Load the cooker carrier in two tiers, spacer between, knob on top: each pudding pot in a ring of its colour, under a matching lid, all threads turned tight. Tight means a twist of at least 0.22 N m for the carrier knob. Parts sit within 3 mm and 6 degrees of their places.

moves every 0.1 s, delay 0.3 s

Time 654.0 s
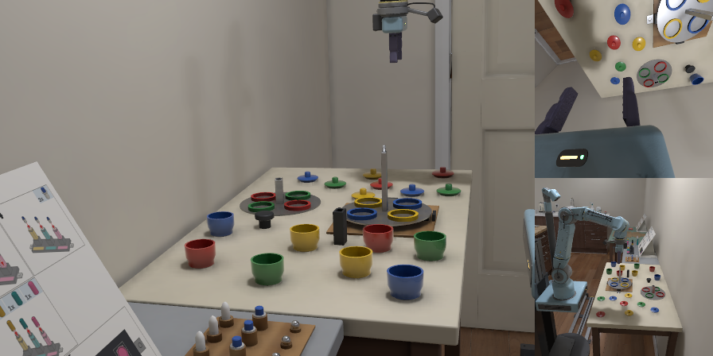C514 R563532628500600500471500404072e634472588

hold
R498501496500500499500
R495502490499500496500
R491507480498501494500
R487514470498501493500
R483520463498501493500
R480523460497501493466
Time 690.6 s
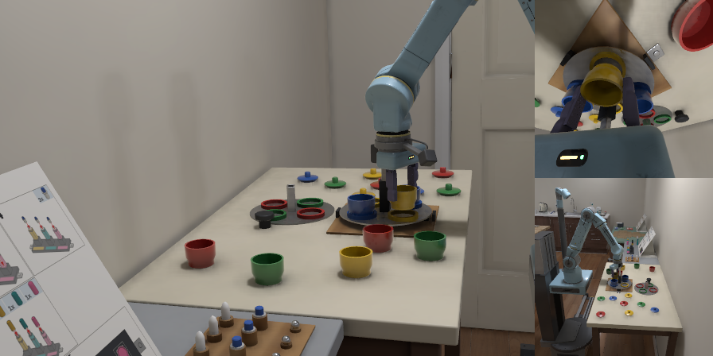C514 R551591562500600500428500431053e600478540

R500509500
R500509500
R500508500500501500500
R500505500
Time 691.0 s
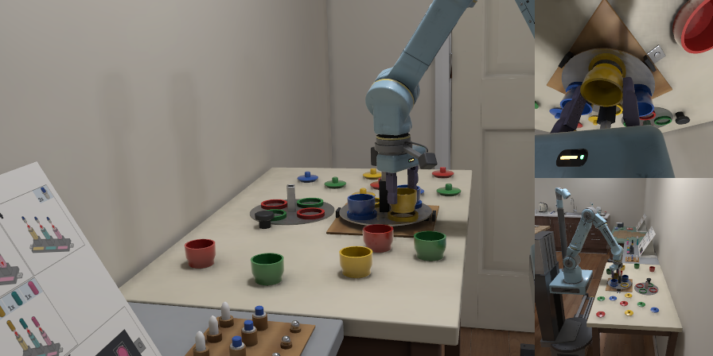C514 R551594562500600500428500431053e599479541

R500502500
hold
hold
hold
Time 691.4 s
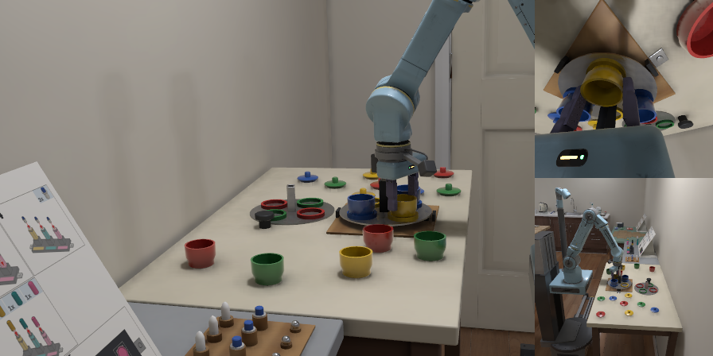C514 R551596562500600500427500432053e597479542

R500500500500500500510
R500500500500500500509
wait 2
R500498500
R500490499
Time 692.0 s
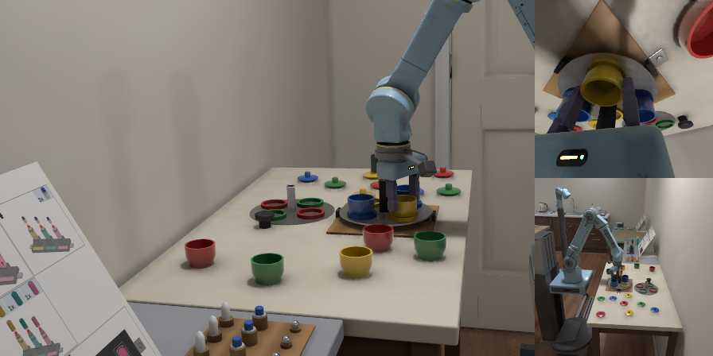C514 R551596562500600500427500432062e597479542

R497481496
R490481483
R483487468500501499500
R478493460
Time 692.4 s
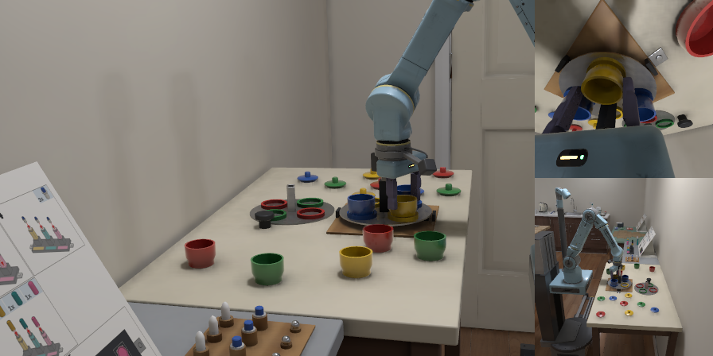C514 R551593562500600500427500432062e600478540

R477497459500502500500
R477500458
R477501458500502500500
R477502458
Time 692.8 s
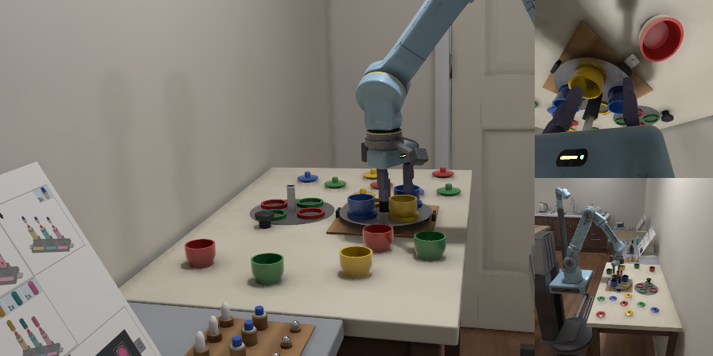C514 R544588550500600500426500432062e599477535

R477502458500502501500
R477503458
R478504458500501500500
R480507462500502500500
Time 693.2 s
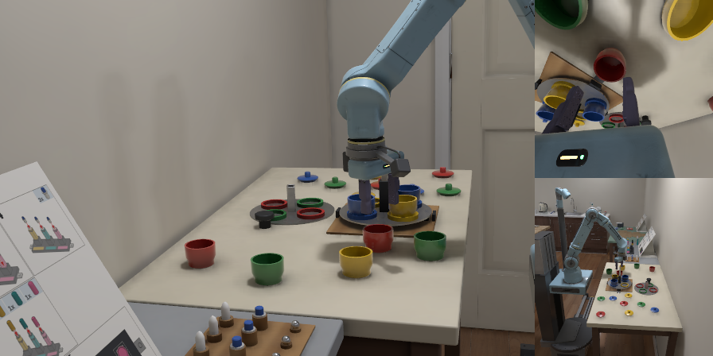C514 R532588529500600500424501435062e591481526

R482509468499502500500
R488510478
R493509489500501500500
R497505495
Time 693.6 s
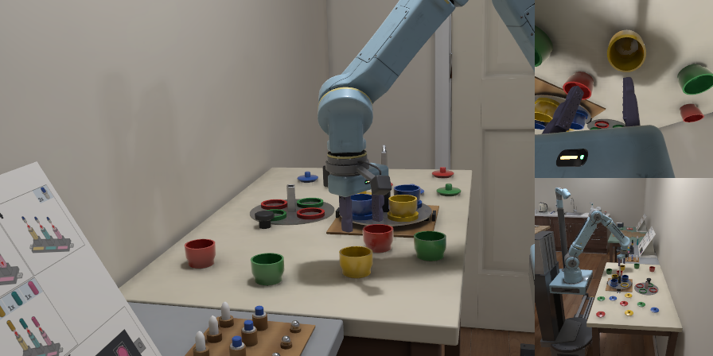C514 R524590514500600501423501437062e585484520

R499502499
hold
hold
hold
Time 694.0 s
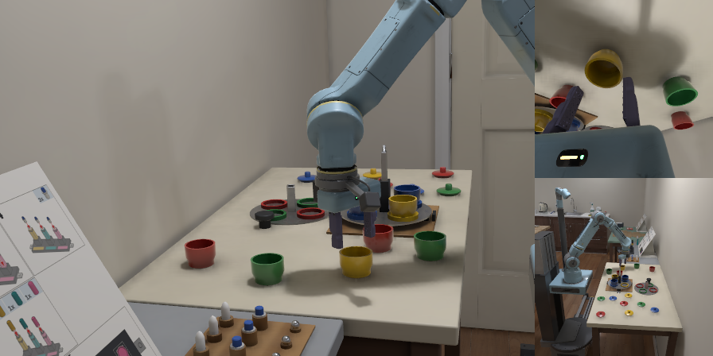C514 R520594507500600500422501438062e580487516

hold
hold
R500500501
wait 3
R502504498
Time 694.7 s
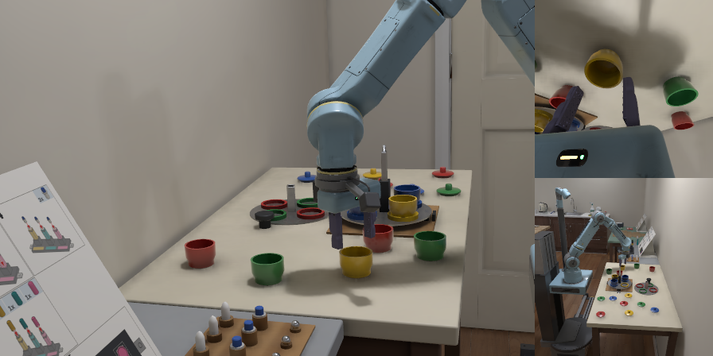C514 R520594508500600500422500438062e580487517

R504508496
R503513496
R501516498
R500514500
R500508500
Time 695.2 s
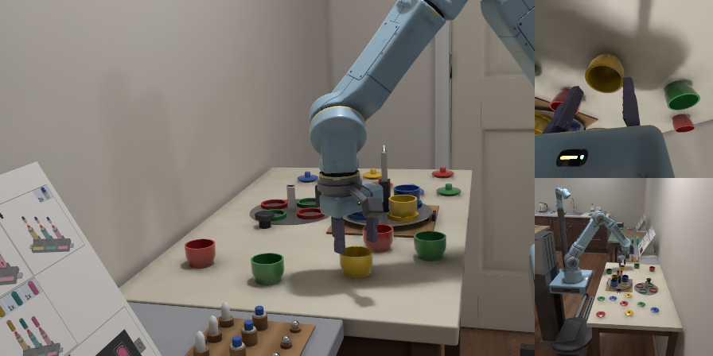C514 R521597506500600500422500438062e579488516

R500503500
R500501500
R500500500500500500460
R500500500500500500460
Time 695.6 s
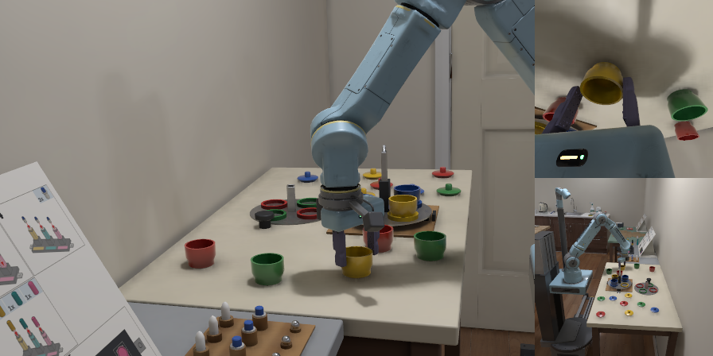C514 R521601506500600500421500438062e577490515

R500500500500500500460
R500500500500500500490
R500500500500500500490
R500500500500500500490
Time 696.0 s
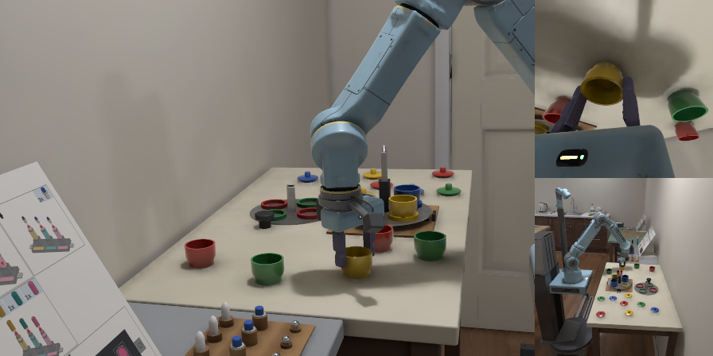C514 R521601506500600500421500438053e577490515

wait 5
R500494502
R500486506
R501481518
R501480531
R501482541
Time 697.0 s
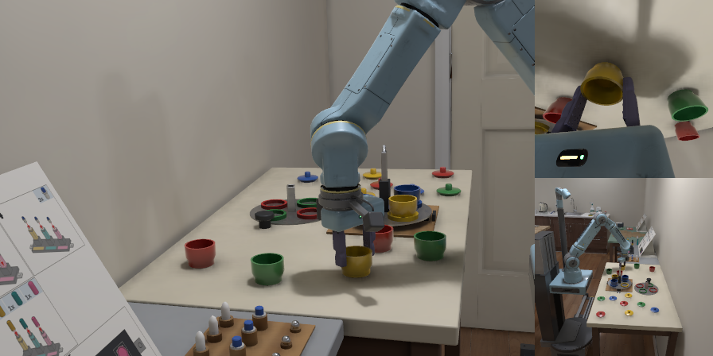C514 R521600507500600500422500438052e578489516

R500483546
R500485548
R501487548
R501488548
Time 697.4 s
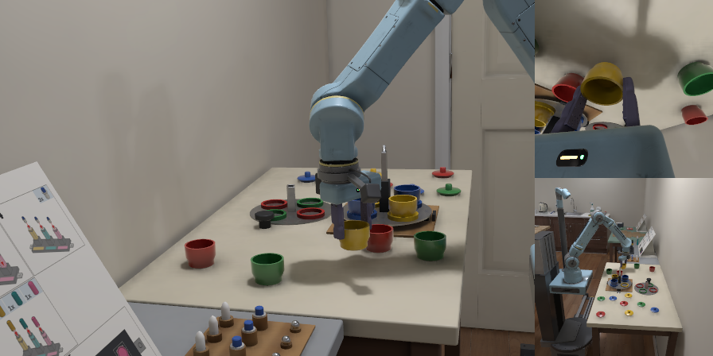C514 R522591522500600500422500438052e584485524

R501488549
R502489548
R503489548e506500523
R505488549
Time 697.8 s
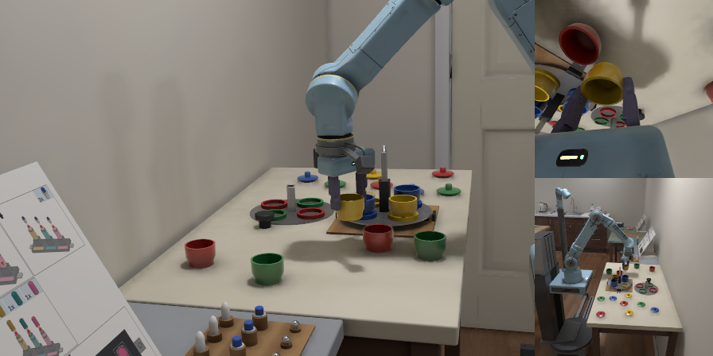C514 R522585543500600500422500438052e587483533

R507488549
R510489546
R515491545
R523497541
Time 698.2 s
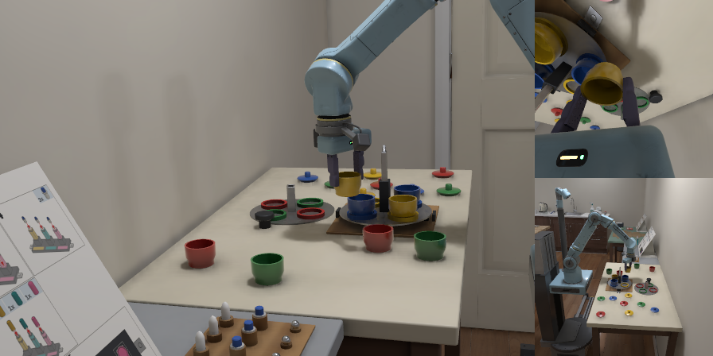C514 R524581562500600500422500438052e589483541

R526507534
R520521522
R511531511500500500500
R505528504
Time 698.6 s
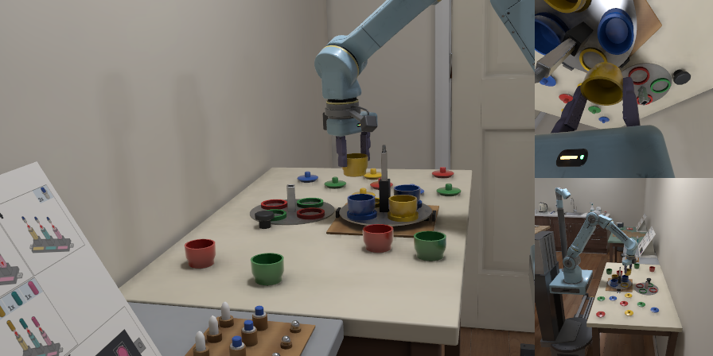C514 R533578584500600500422500438052e594483549

R502518502
R501508500
hold
hold
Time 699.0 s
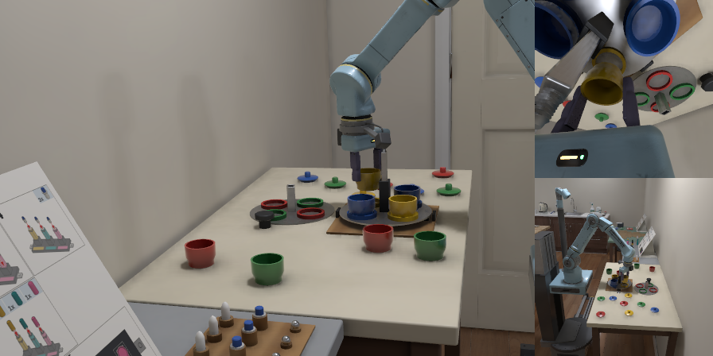C514 R537589588500600500422500438052e591485553

hold
R499504500
R499508500
R499510499
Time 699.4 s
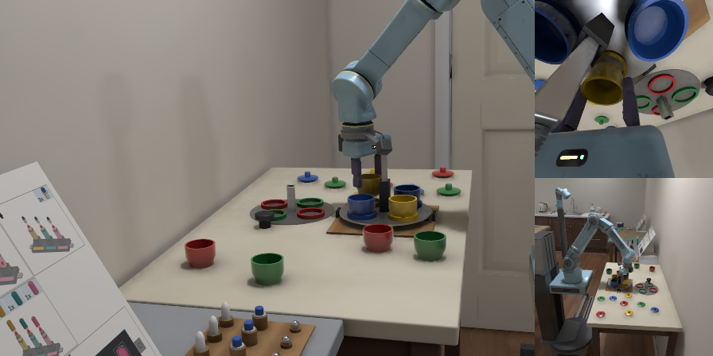C514 R538591588500600500422500438052e590486554

R500509499
R500507500
R500506501
R500503500
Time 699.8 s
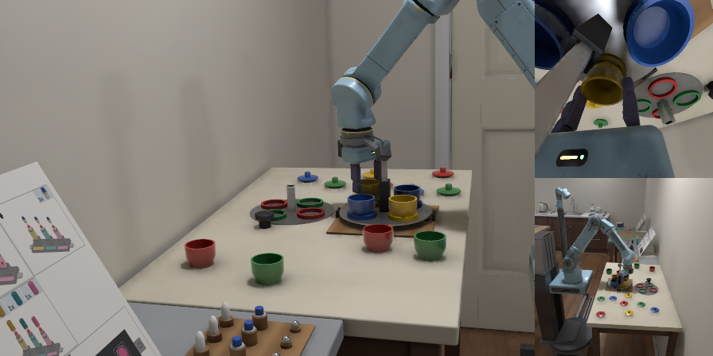C514 R537594588500600500422500438052e588488555

hold
hold
hold
R500500500500500500510
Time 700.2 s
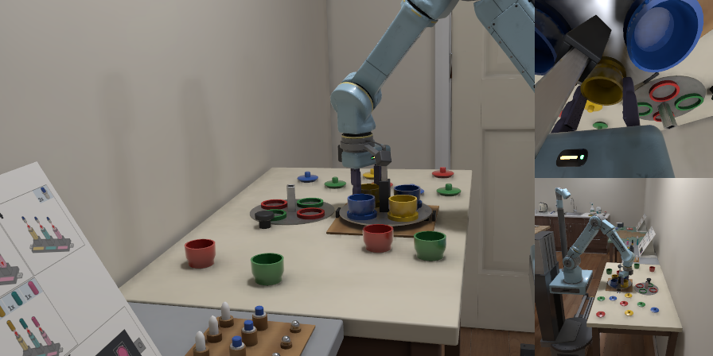C514 R537596588500600500422500438052e587488555

R500500500500500500509
hold
hold
R500495500
R499485499
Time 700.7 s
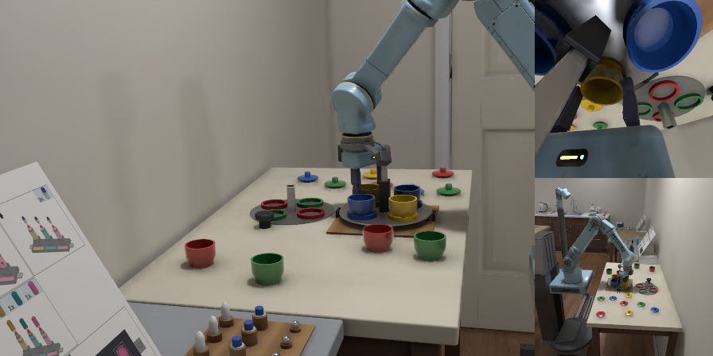C514 R537596588500600500422500438061e587488555

R500473500
R503462504500501500500
R510462513500502500466
R520472523
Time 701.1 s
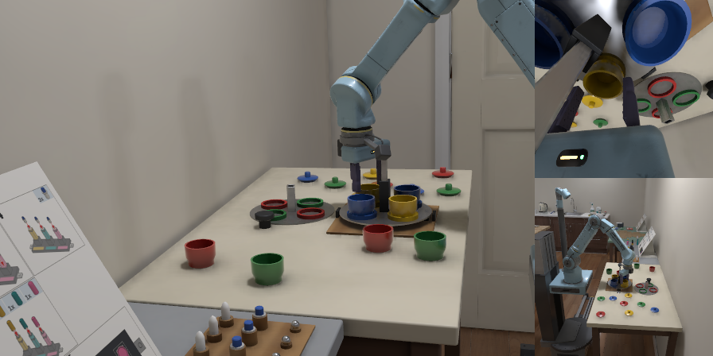C514 R537590588500600500422500438061e590486553

R526488531499502500500
R529503535
R529513535500502500500
R528519534
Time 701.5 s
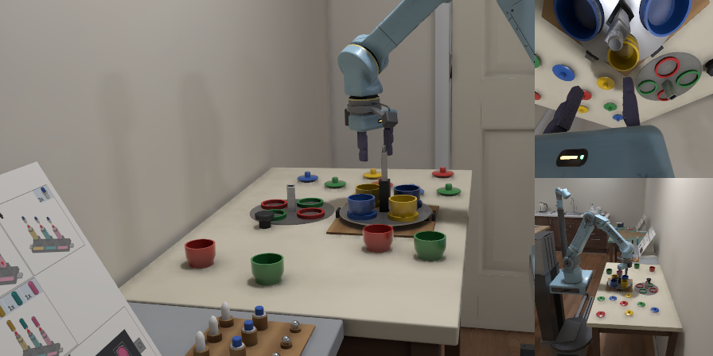C514 R545577597500600500420500440061e599482553

R528521533500502500500
R527523532500502500500
R525523530501502500500
R521524526500502500500
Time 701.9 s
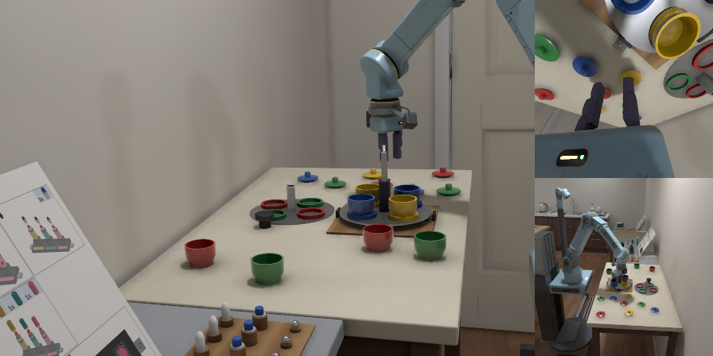C514 R558585612500600500418500442027e600484562

R516521519500502500500
R510516511
R504510505
hold
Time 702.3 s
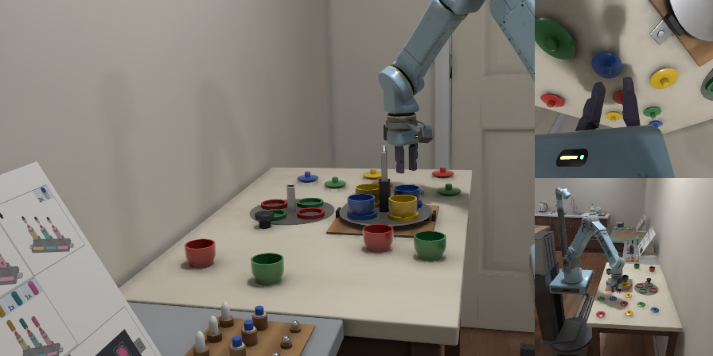C514 R567595623500600500417500444027e601489571

R500501500
R500500499500501500500
R500500500
hold
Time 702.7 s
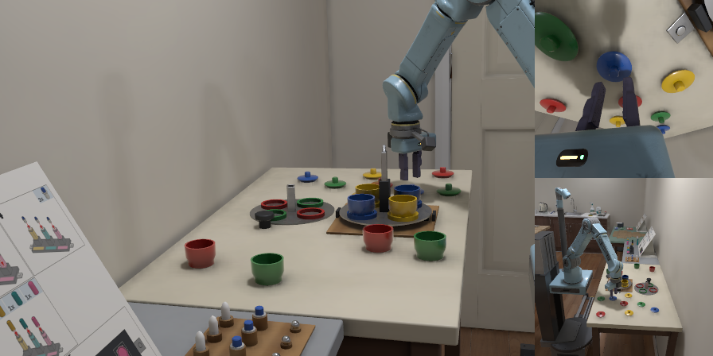C514 R568598624500600500417500445027e600490573

R502500500
R505502500
R505507500
R503513500
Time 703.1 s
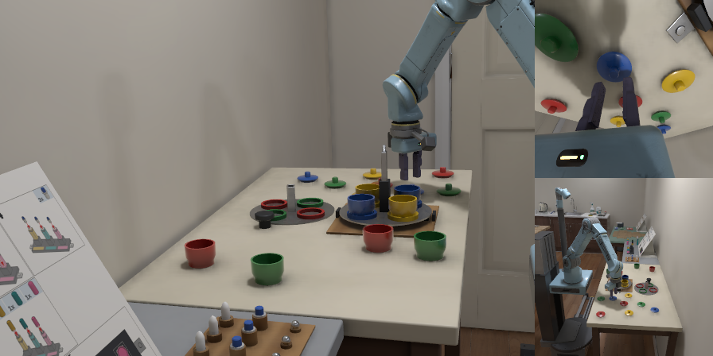C514 R569598624500600500416500445027e600490573

R500514500
R500510500
R500506499
hold
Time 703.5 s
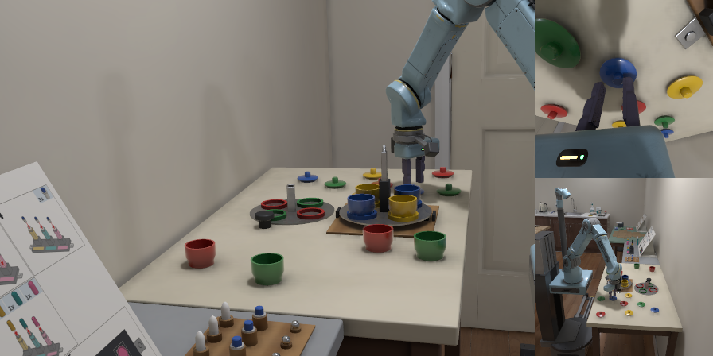C514 R570602624500600500416500445027e600492575

R500501500
R500500500500500500473
hold
hold
hold
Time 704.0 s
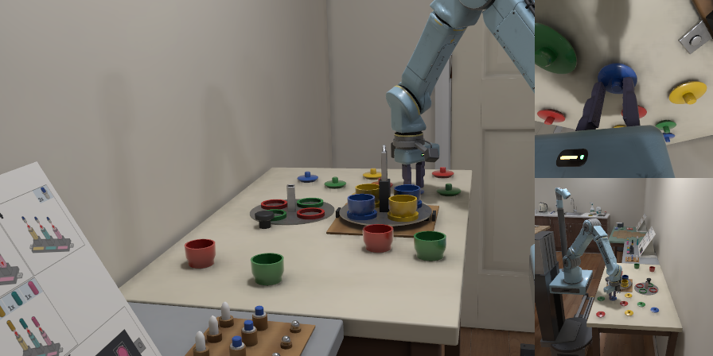C514 R570604624500600500416500445027e599492576

hold
hold
hold
hold
